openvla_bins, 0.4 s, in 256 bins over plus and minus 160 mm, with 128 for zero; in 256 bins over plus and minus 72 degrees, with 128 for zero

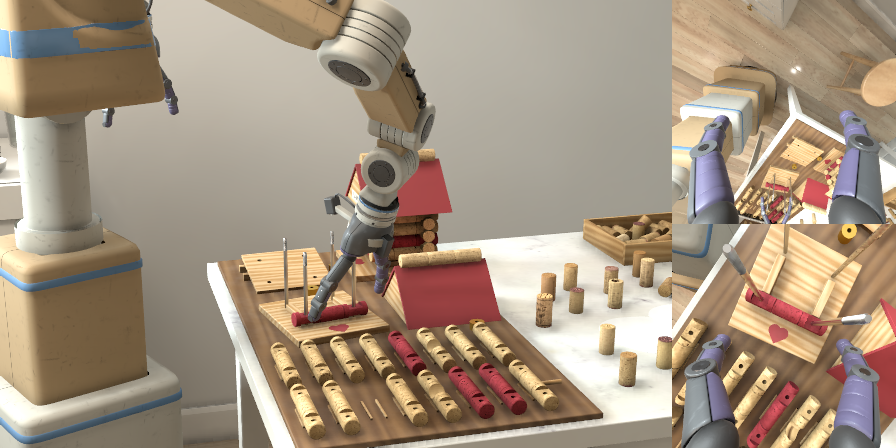R 19 111 1676, -24 82 52, 68 -24 69, 126, tips 0 -72 146, 0 72 147. L -353 -201 2030, 1 96 29, 68 -22 70, 126, tips 0 75 146, 0 -74 147. Base. Camera 658, -1 -96 -29

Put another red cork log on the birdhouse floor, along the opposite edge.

146 132 108 128 103 118 255 128 128 128 128 128 128 128 128 128 128 128 128 255 128 128 128 128 128 128 128 128 128
